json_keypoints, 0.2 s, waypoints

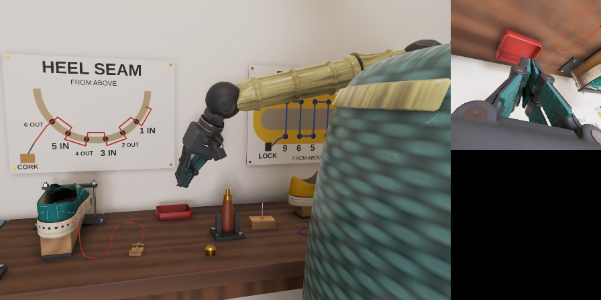R 710 177 118, 37 36 -86, -21 93 30, 2. Camera -180 319 315, 95 -27 -14, -27 -96 2
{"arm": {"points": [665.9, 134.1, 220.5, 712.6, 167.0, 114.4, 708.0, 187.1, 120.8]}}

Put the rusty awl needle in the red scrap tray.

{"arm": {"points": [686.8, 144.2, 212.1, 735.2, 180.4, 107.9, 724.5, 197.1, 110.6]}}
